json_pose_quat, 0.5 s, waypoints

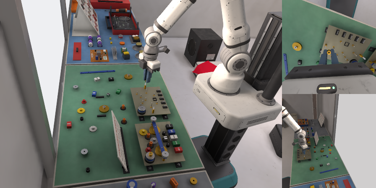R 429 -137 98, -1 0 -100, -21 98 0, 12. Base. Camera 852 659 730, -35 -69 -63, -92 37 10
{"arm": {"position": [0.429, -0.137, 0.098], "rotation": [0.005, 0.105, -0.994, 0.001], "gripper": 0.012}, "base": [0.000, 0.000, 0.000]}

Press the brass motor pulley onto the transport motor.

{"arm": {"position": [0.487, -0.033, 0.092], "rotation": [0.004, 0.105, -0.994, -0.002], "gripper": 0.000}}
